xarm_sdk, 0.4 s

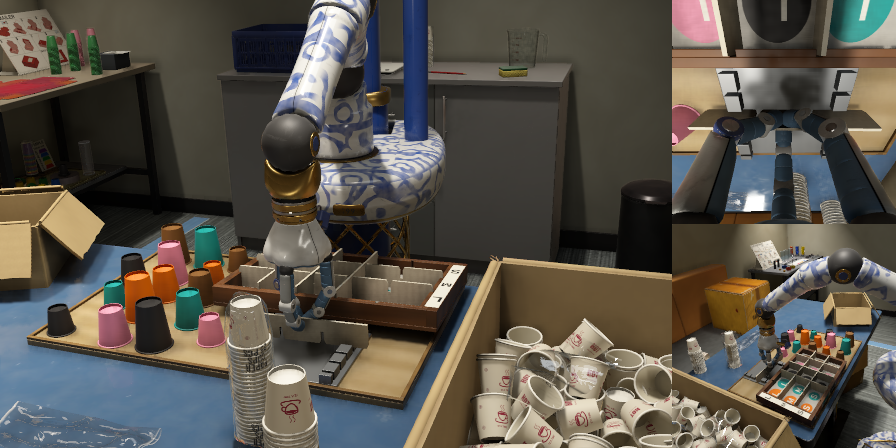R 630 22 56, 1 0 -100, 68 74 1, 1, tips 0 -9 145, 6 2 146, -9 5 146. Base. Camera 1575 227 546, -93 -15 -34, -14 99 -4
arm.set_servo_cartesian([630.0, 22.2, 55.9, 179.7, 0.2, 137.4])
arm.set_gripper_position(7)
arm.move_thumb(0.0, -8.8, 145.4)
arm.move_index(6.3, 2.2, 145.5)
arm.move_middle(-9.2, 4.8, 146.2)
base.move(0.0, 0.0, 0.0)

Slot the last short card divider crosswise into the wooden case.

arm.set_servo_cartesian([620.9, 30.2, 101.5, 179.6, 0.2, 129.0])
arm.set_gripper_position(3)
arm.move_thumb(0.0, -2.8, 141.5)
arm.move_index(-4.3, -2.1, 139.3)
arm.move_middle(2.5, -2.0, 139.4)
base.move(0.0, -0.1, 0.0)
